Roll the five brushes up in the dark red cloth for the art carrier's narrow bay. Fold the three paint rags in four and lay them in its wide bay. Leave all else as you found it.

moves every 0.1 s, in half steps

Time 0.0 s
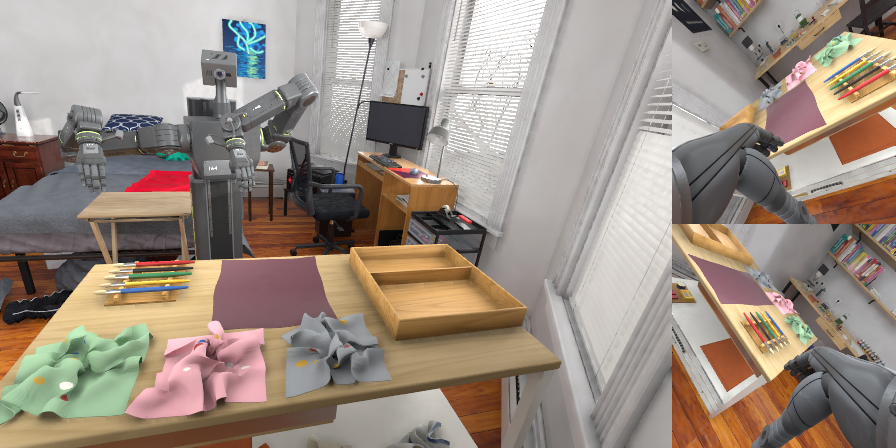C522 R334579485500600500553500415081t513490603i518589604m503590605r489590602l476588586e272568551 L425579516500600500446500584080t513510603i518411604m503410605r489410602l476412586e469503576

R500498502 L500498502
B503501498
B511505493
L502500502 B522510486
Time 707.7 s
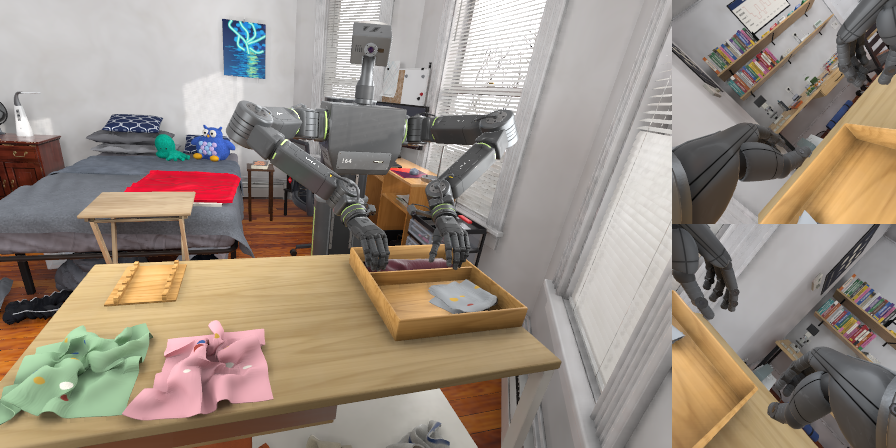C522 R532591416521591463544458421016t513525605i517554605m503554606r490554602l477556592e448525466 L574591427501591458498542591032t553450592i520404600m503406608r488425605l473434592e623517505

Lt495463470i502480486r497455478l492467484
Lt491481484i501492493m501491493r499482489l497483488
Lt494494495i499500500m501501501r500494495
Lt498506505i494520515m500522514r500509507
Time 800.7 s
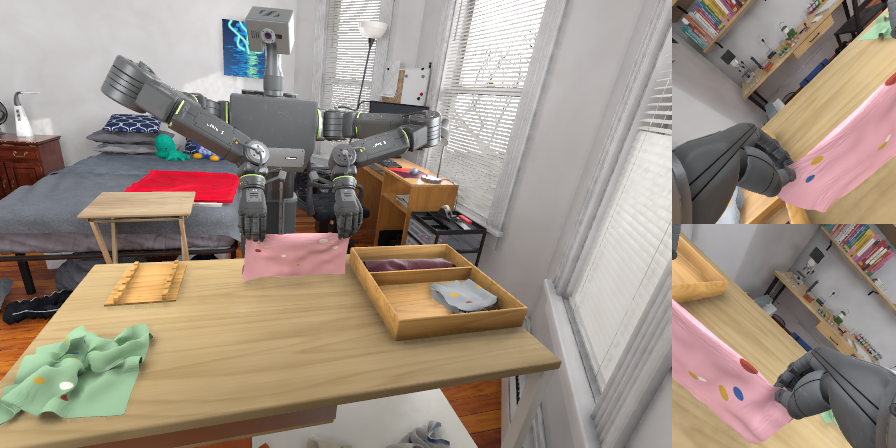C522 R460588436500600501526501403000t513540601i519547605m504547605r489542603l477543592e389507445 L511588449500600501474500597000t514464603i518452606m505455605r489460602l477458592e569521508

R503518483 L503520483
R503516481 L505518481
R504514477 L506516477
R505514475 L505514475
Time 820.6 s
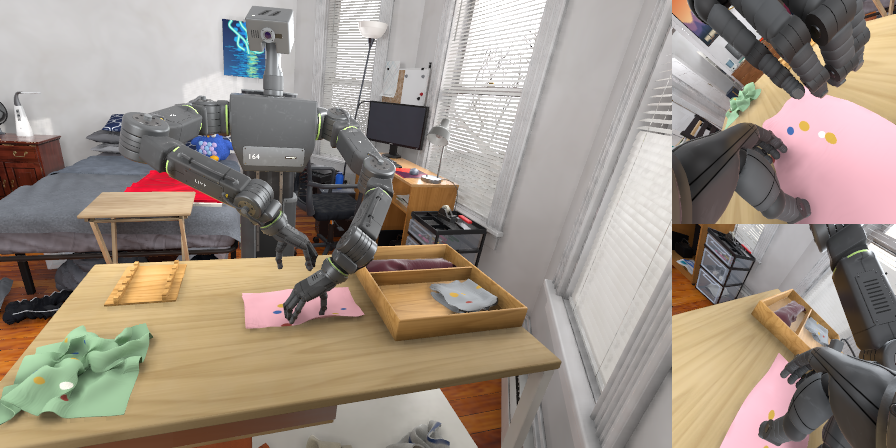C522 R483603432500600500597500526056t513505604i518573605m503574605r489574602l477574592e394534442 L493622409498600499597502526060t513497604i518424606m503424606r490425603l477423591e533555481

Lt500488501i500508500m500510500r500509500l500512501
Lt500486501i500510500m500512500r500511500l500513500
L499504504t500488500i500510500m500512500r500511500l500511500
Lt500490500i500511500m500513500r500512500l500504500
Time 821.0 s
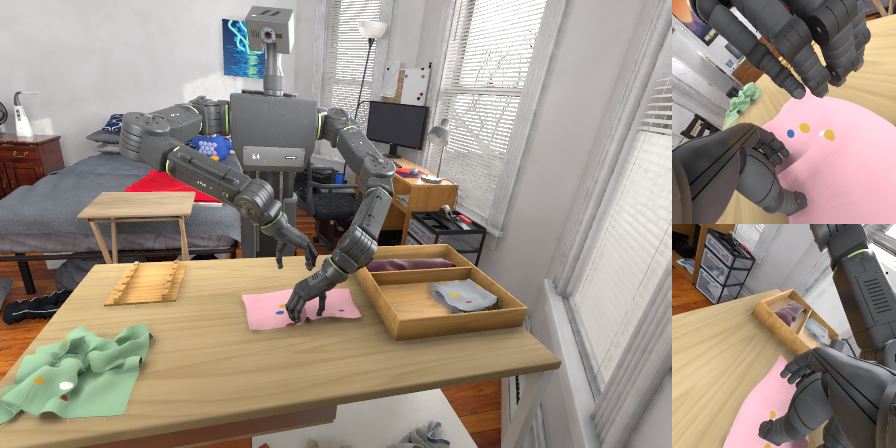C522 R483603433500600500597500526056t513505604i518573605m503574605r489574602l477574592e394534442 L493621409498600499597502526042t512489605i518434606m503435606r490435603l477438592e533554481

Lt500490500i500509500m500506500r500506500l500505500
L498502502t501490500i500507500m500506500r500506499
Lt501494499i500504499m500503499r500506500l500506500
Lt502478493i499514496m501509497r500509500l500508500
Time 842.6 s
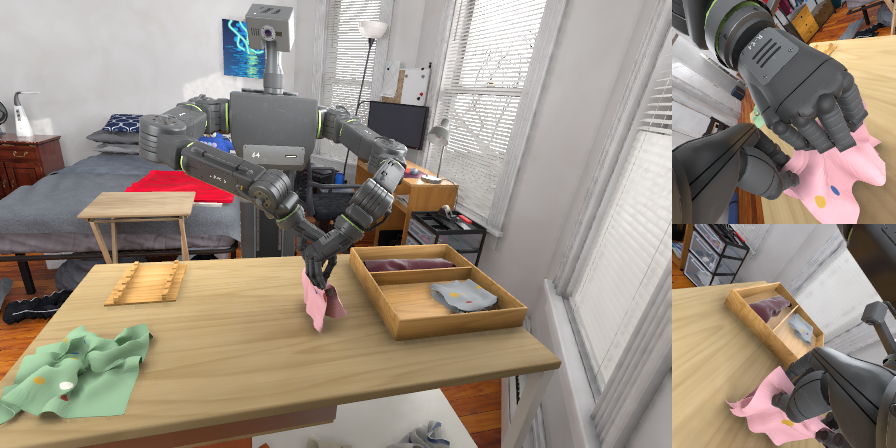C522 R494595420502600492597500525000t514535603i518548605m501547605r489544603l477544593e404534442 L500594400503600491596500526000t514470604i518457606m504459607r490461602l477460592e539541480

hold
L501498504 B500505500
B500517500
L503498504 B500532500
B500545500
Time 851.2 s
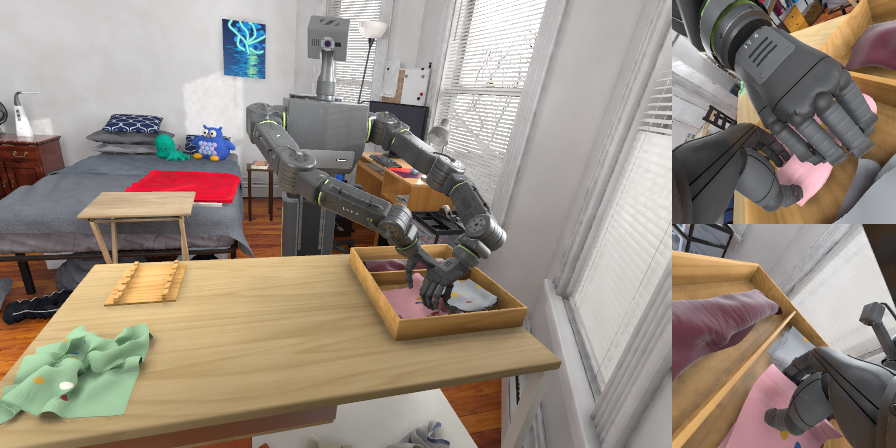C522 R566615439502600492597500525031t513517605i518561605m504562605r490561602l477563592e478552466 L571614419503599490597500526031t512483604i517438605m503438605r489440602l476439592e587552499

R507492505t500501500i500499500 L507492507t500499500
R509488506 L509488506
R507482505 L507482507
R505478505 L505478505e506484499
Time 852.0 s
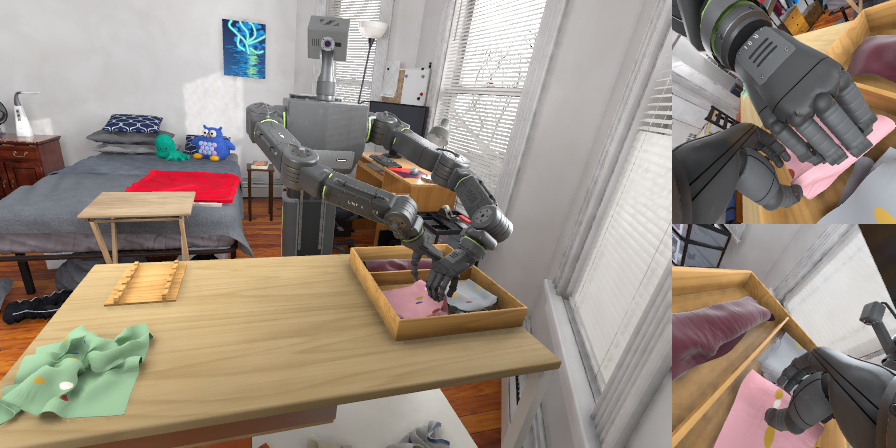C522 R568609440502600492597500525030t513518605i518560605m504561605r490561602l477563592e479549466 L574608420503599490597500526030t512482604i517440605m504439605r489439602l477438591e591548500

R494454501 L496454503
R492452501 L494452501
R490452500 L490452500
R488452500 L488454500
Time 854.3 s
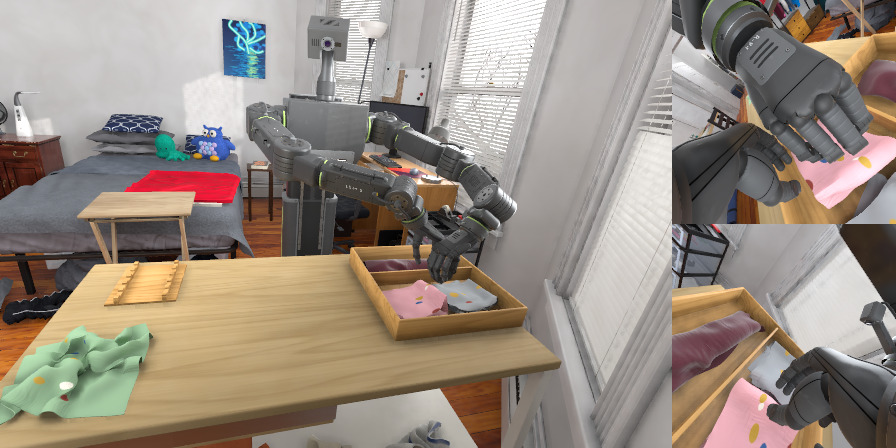C522 R566598440502600493597500525018t513524605i518555605m504555605r490555602l477557592e475543462 L572597420502600491597500526019t513476605i517444605m504445605r489444602l477444591e593544501

R504528511506500501500t500504500i500495500m500495500r500495500l500495500 L502534510506500501500t500496500i500504500m500505500r500504500l500505500
R502530510t500504500i500495500m500495500r500495500l500495500 L502532510t500496500i500505500m500505500r500504500l500505500
R504528509504500501500t500505500i500495500m500495500r500495500l500495500 L501530508t500495500i500505500m500505500r500504500l500505500
R501528508t499505500i500495500m500495500r500495500l500495500 L501528506502500500500t500495500i500505500m500505500r500504500l500505500
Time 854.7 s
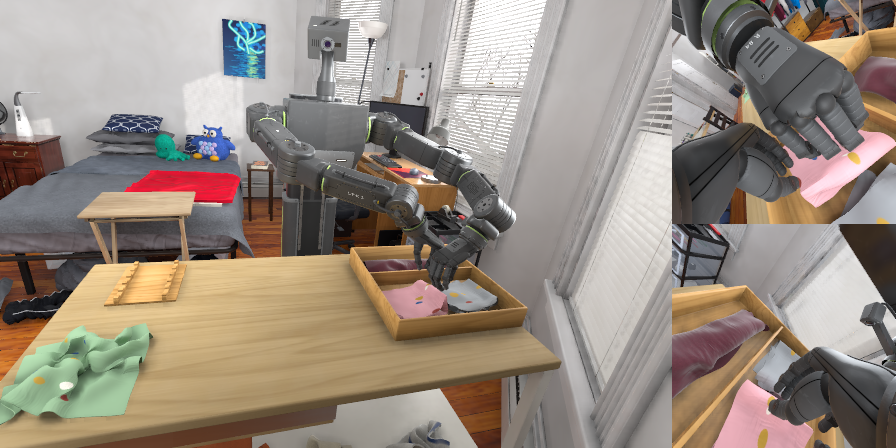C522 R568603442501600496597500525007t513529605i518549605m504548605r490549602l477550592e478546464 L573603421502600494597500526008t513472605i517450605m504451605r489449602l476451592e592546500

R503526506t499505500i500495500m500495500r500495500l500495500 L501528506t500495500i500505500m500505500r500505500l501505500
R503524504t500505500i500495500m500495500r500495500l500495500 L503526504t500495500i500505500m500505500r500505500
R501524504t500505500i500496500 L503522504t500495500i500505500r500505500e486506492
R500518502t501511496i499494497m500497498 L503518504t500495498i500503499m500502499r500504500l500501500e486506492
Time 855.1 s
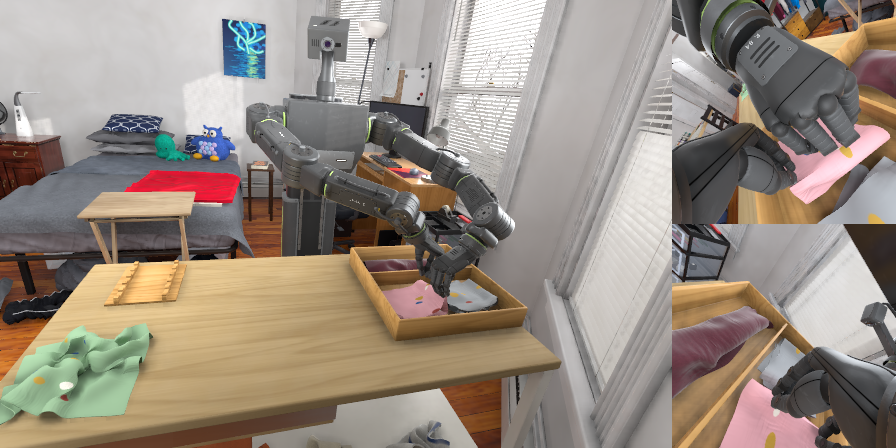C522 R568607442501600497597500525000t513534605i518544606m504543606r490543602l477545592e480548466 L573607422502600495597500526000t513466605i517455606m504457606r489455602l477456592e590549500

R499514504t503525488i498485493m500493496 L499514504t502482493i499510496m500505498r500503500e489502494
Rt504526486i498484493m500492496 Lt504470483i499518491m501510495r500506500l500504500
Rt503518492i498488496m500495498 Lt506463475i498522488m501512494l500504500
Rt502506498i497494498m501498499 Li499523488
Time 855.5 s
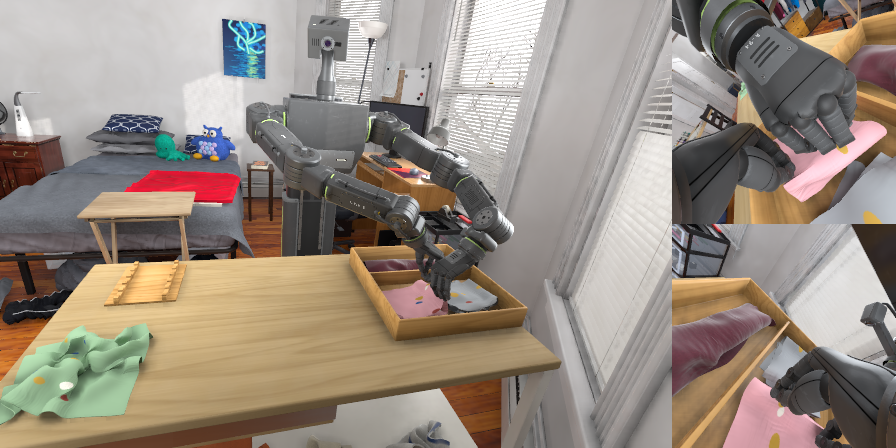C522 R569609442501600497597500525000t511542602i519541605m502541605r490542602l477544592e481549467 L574609422502600495597500526000t513460603i517456606m505459605r489461602l477459592e590549499

Rt501496501i500501500m501500500 Lm499511493
Lt507469477
Rt501498500 Lr500497500l500499500
Ri501500500 Lt505476484i499516492m501508496r500496500l500496500
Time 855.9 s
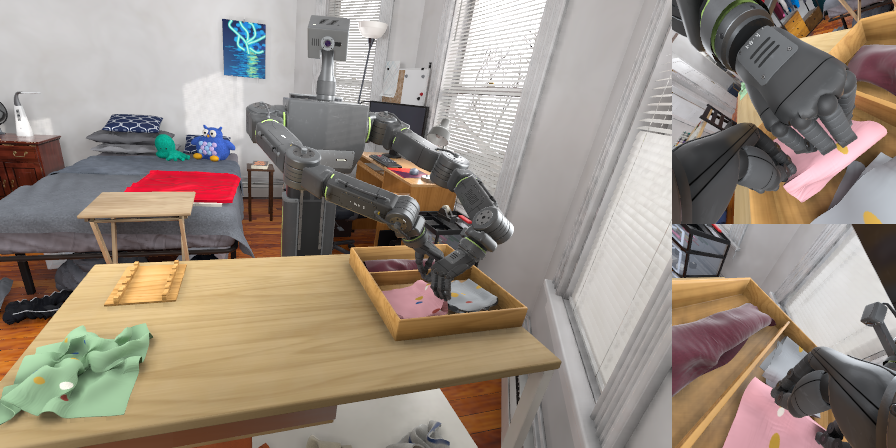C522 R569609442501600497597500525000t511539603i519541605m503541605r490542602l477544592e481549467 L574609422502600495597500526000t511458602i518459605m503459605r489462602l477460592e590549499

Rt500500499 Lt503483489i499511495m500506497
R496496503m499500500 Lt502491494i501507498m499504499
Lt501499498i502502500m499501500
Rm500501501 Lt500504500i501500500m501499501
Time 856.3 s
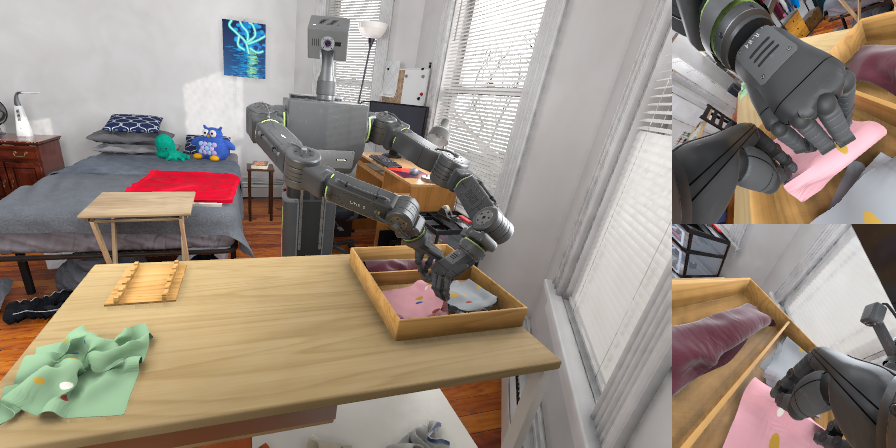C522 R569609442501600497597500525000t511539602i519541605m502541605r490542602l477544592e481549467 L574609422502600495597500526000t511459601i520458606m502459605r489458602l477456592e590549499

Rm500501501
Lt499501500
Ri501501500 Lt501493498i500504499m500503499r500504500l500504500
Lt503478489i498512494m501507496
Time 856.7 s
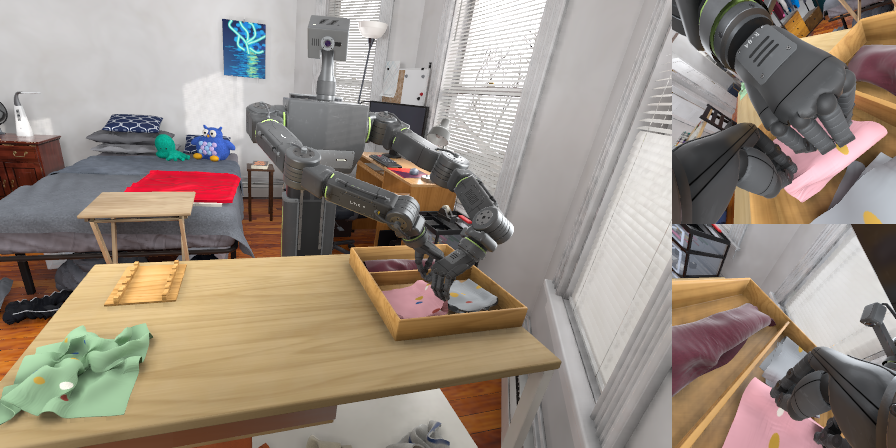C522 R569609442501600497597500525000t511539602i519540605m502541605r490542602l477544592e481549467 L574609422502600495597500526000t511462602i519458605m503459605r489459602l477457592e590549499

R496500503t499499499 L498500502t506467478i497519489m501511493
R496502503i501502501 L501502504t506467477i498520488
R499506504 L503506504t507468478i500519489m501512493
R503508504t499500500 L503508506t507468478
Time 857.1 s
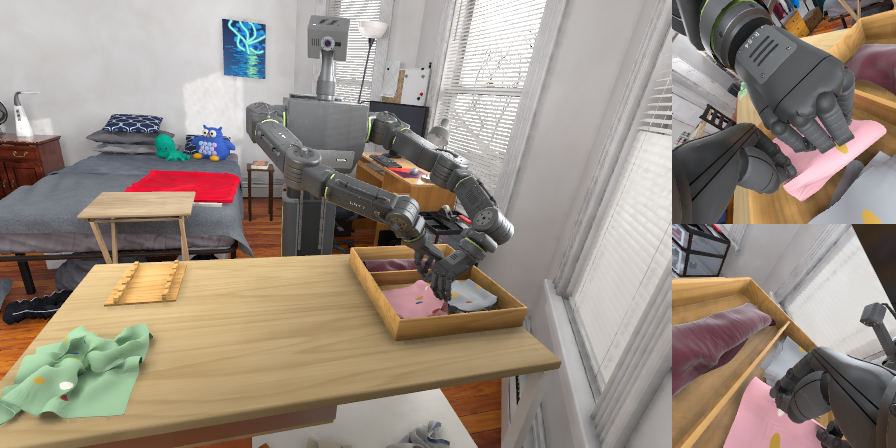C522 R569610442501600497597500525000t511538601i520541605m502541605r490542602l477544592e481549467 L574610422502600495597500526000t511459602i517462604m505458606r489462602l477460592e590549499

R505510505 L505510505t508468478i498518490
R505510505i500501500 L505510505
R505510507 L507510505
R505508505i499500500 L507508505
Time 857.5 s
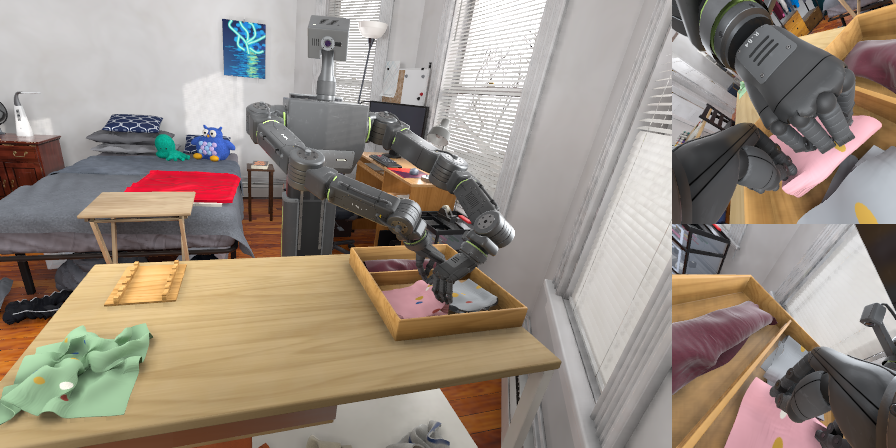C522 R570612443501600497597500525000t511538601i520541605m502542605r490542602l477544592e484550469 L575612422502600495597500526000t512456601i518460605m504458606r489462602l477460592e589550499

R507508505 L507508507
R507506507 L507508507
R509506506 L507508507
R509506504 L509506506
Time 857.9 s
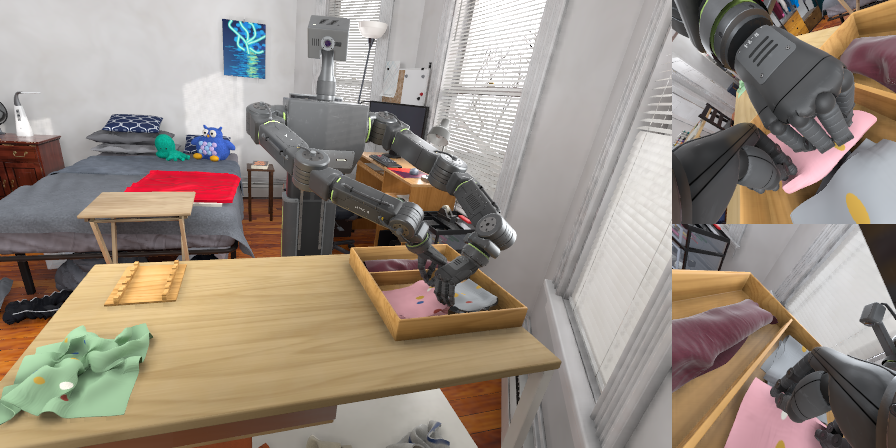C522 R572613443501600497597500526000t511538601i520542605m502542605r490542602l477544592e487551472 L577614423502600495597500526000t512456601i518460605m504458606r489462602l477460592e588551499

R507506505 L509506506
R507506507 L509506506
L509506506
R501502506t500502500i499498499m500498499r500498500l500499500 L507504505
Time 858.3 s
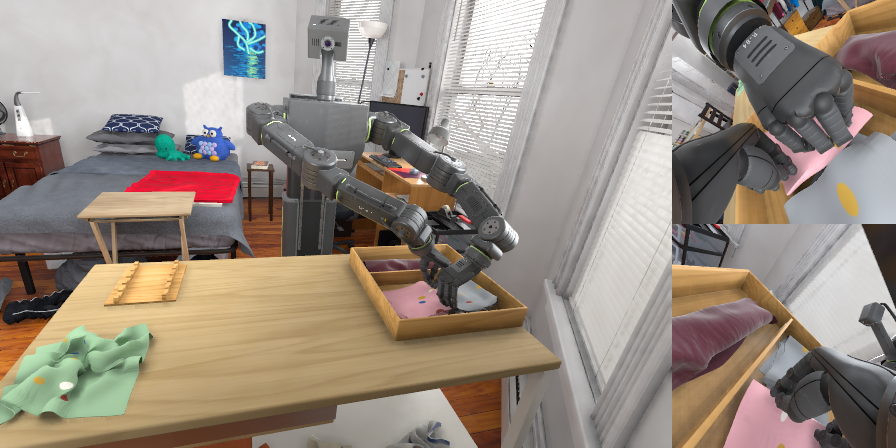C522 R574615443501600497597500525000t511538601i520542605m502542605r490542602l477544592e493551477 L579615423502600495597500526000t512456601i518460605m504458606r489462602l477460592e588551499

Rt502517493i498489495m501494497r500496500l500496500
Rt505530482i497482490m502490494
Rt506533478i496483490m502489494
Ri496487492
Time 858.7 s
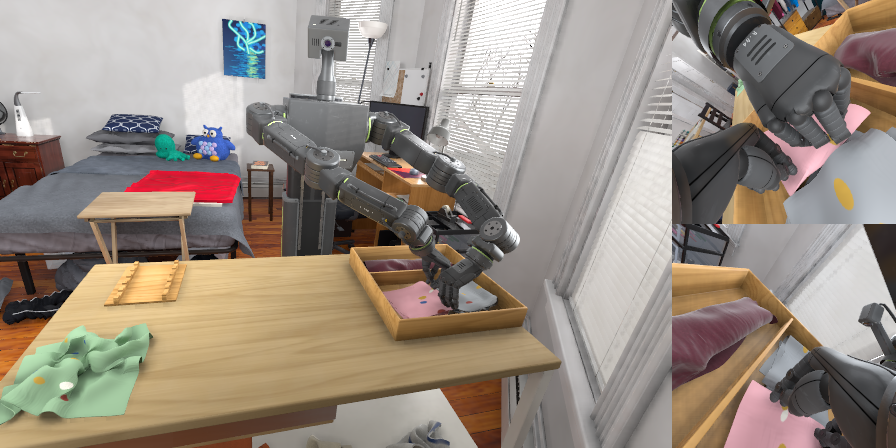C522 R574615444501600497597500525000t511547599i517535603m503541605r490538602l477540592e494551478 L580616423502600495597500526000t512456601i518460605m504458606r489462602l477460592e587552498

Rt506524482i498486491m501489493
Rt506523483i499485491m501488493
Ri498485491
Ri498485491
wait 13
R493490503 L497492505
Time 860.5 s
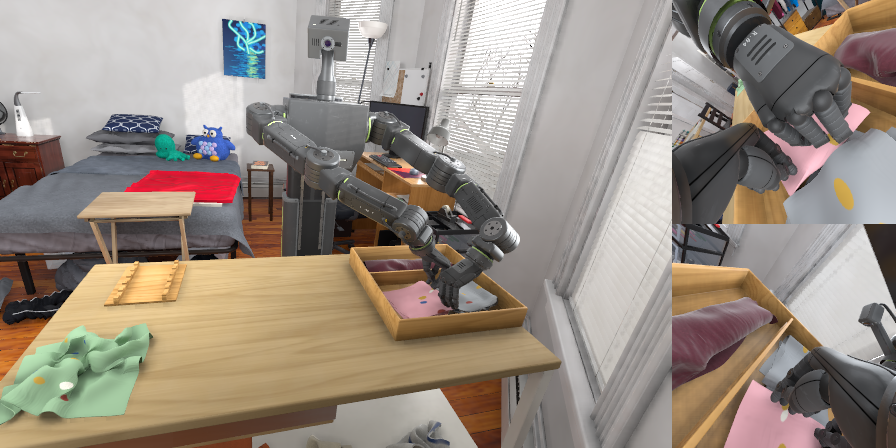C522 R574615443501600497597500525000t511550598i517536603m503541605r490538602l477540592e494551478 L580616423502600495597500526000t512456601i518460605m504458606r489462602l477460592e587552498

R491482504 L495484505
R486472503 L494474503
R480464502 L490464502
R473454499500502498500 L488456500
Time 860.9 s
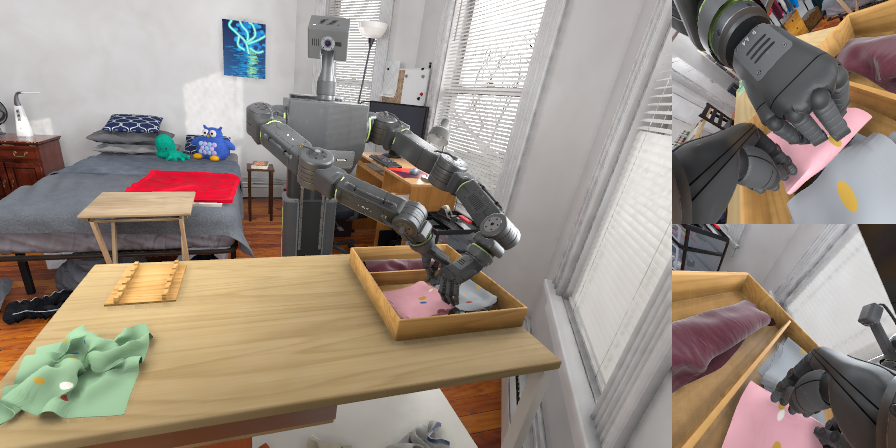C522 R573612443500600497597500525000t511550598i517536603m503541605r490538602l477540592e489550473 L580613423502600495597499526000t512456601i518460605m504458606r489462602l477460592e589550499

R465444496500504498500 L486450501500498500500
R455440496500506500500t505520487i499487492m501490494r500504500l500504500e429468444 L482444499500494500500
R444436492500510500500t504514493i499491494m501492495e422456443 L477440498500492500500
R431440488500516500500t502506499i500496496m500495497 L473440497500486500500t505477485i498515492m500510494r500496500l500496500
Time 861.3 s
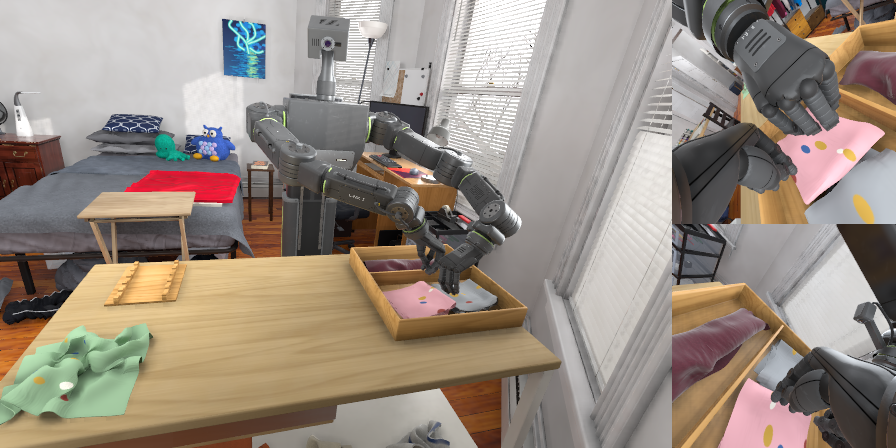C522 R567603442501600496597500522000t511550599i517536603m503542606r490541602l477543592e477545463 L577604423502600495596499528000t512456601i518460605m504458606r489462602l477460592e593547501

R418442485502524500500t501497503i502500498m500497498 L471440495498480500500t503483490i499511495m500508496e522472510
R405448481502532500500t499489505i501505500m500499500 L468444494498474502500t501489493i500507497m499506497e523470512
R399452480502536500500i500505501 L466446492498470502500t502495496i503503499m498505498
R409460482500532500500t499491503m500499499 L470456493500472502500t502503500i504498501m500503499
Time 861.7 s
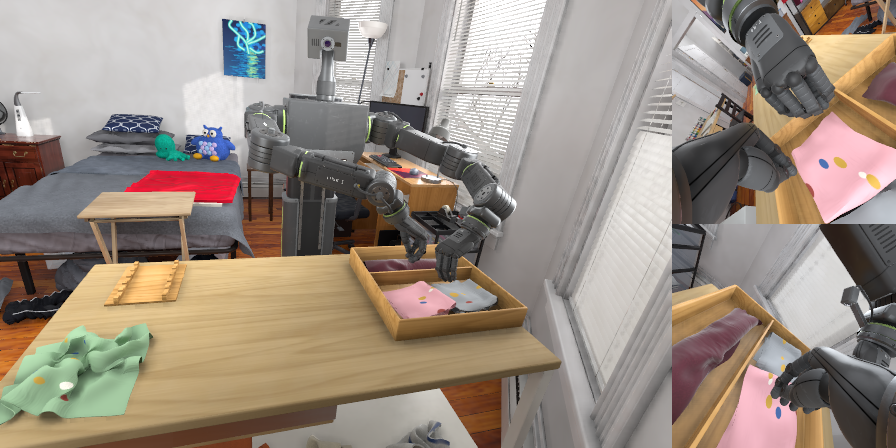C522 R553594439501600496600500507000t512547602i519539602m503542606r490542602l477544592e459537455 L573595421502600495592500540000t511458601i519462604m503456606r489458602l477456592e597542504

R426470485502526500500t499492503i501501500 L477466494500476500500t500504500
R453482490500516500500t498492503 L486480499t499502500
Rt498492502 L492490499500492500500
R492496499500504502500t498490502i501503501m501500500 L496496503
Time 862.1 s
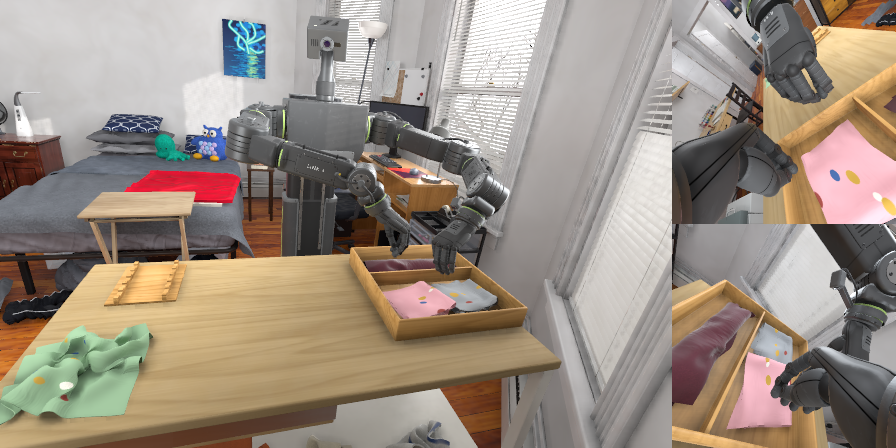C522 R544590437500600496600499495000t512547602i520539601m502542605r490542602l477544592e449533453 L570591420503600495587500550000t511460601i519459605m503457606r489458602l477456592e599539505

Rt498490503
Rt498493502i501502501m501499499 Li501499501
Rt497493503
R494498501500502498500t497490503i502502501m500502500r499503501l499502501 L496498503500498500500t499504500i501496501m500498500r500497501l499497501
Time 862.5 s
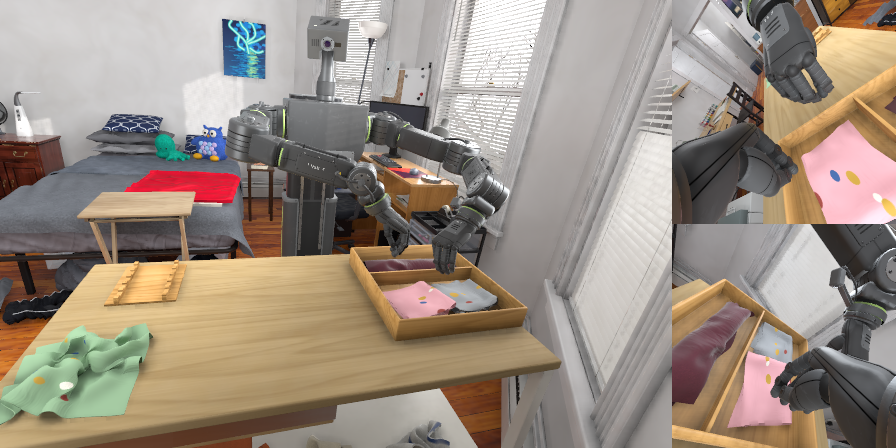C522 R544590437500600496600500494000t512547601i520539601m503542605r490542602l477544592e449532453 L570591421503600496587500550000t511461601i520460605m503457606r489458602l477456592e599539505

R487498496500504498500t496476506i502514503m500510501r499512502l498513503 L494498501500496502500t499518502i502485503m499490501r499488502l498487503
R475498488501510496500t496461506i503530504m499526502r499527501l498524502 L490496500499490504500t499533502i503469503m498475502r499472501l499473501
R460496481501516494500t496458504i503533502m499529501r500528499l500528498 L481496497497484507500t500534501i501469502m500473500r500472499l501476499
R446494473500522490500t499474499i501524499m500519499r501520498e443494498 L475494497498476509500t501522500i500477500m501482499l502482497
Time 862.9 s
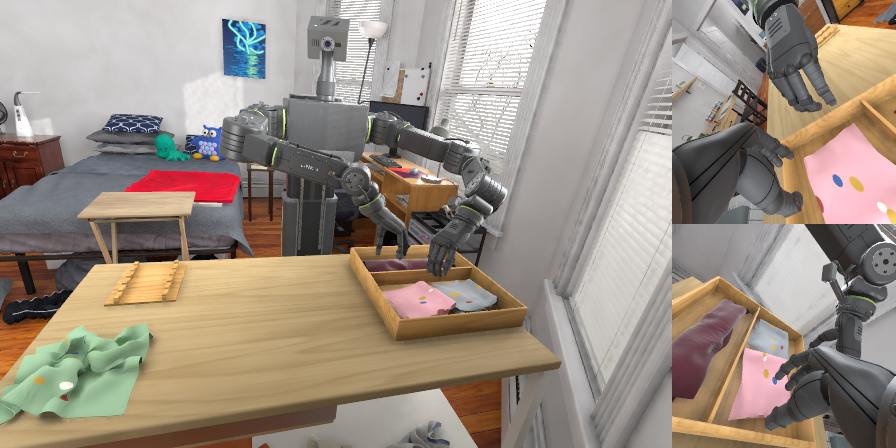C522 R540590435502600497599498488046t509510607i524569605m502568607r489569603l475570593e445532453 L568591420500600495583502555046t510492603i521434609m502432607r489431603l475430593e600540506

R433494466500528488500t501488498i499511499m501512498r501510498l501510497e429494501 L469494498496472511500i499485498m501488498r501490498l502491497
R424494461499532486500t502496499i497504500l501505498e423492502 L465492496494466511500t501503500i498489498
R417496457499536486500i496501500r500502500 L462494495492462514500t501501501i498491498l501497499e513498514
R416494455499538486500t502500499i497500500 L460494493492460514500i499494498r500499500l501500500
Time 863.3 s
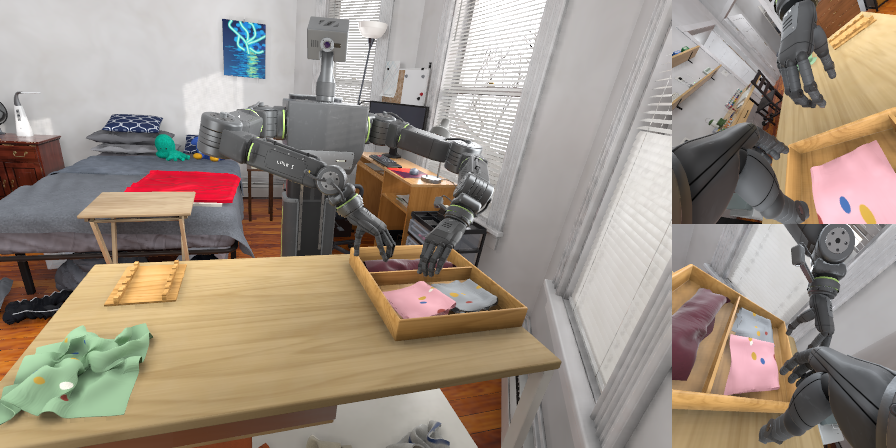C522 R528589428509599495595490470060t510503606i520576604m503576605r489576602l477575592e433531453 L563590419495600492571509570061t511498604i519425608m502424606r489424602l477423591e602540508

R418492452497540484500i498500500 L458492494490460514500i499496498m501500500
R425496455495538485500 L456494494490460512500t501499501i499497498l499500500
R431498458495536485500i499500501 L457496496488462510500t501499500i499497497m501500499l499500500
R442498460494534487500 L457498496488464510500t501499500
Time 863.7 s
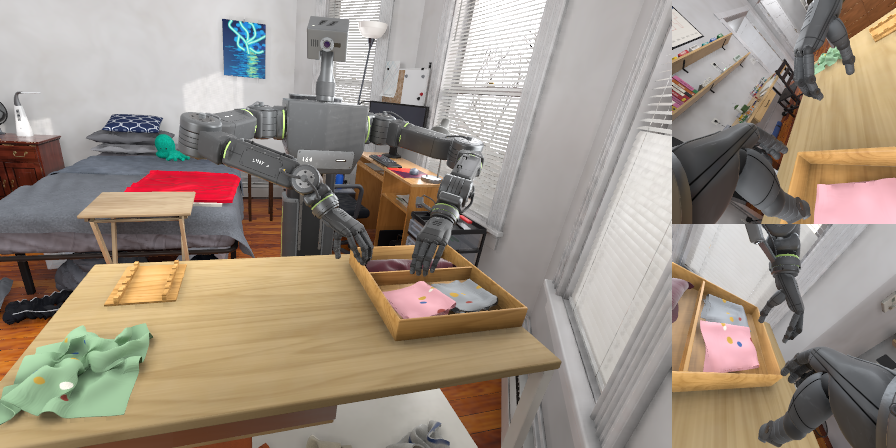C522 R516589420516598491585481451060t511503605i519577605m503576605r489576602l477575592e420532456 L556589417492598485552517583060t512497604i517424607m504424605r489424602l477424591e603537510

R450498460492534487500t501500500i499499501 L457498496486466511500i500497498l501500500
R457500457490536488500i499499500 L452500495483464509500i500501499l501500500
R461502454487536486500 L448500493481462510500i500502500
R465502452487538484500 L445502490481460508500
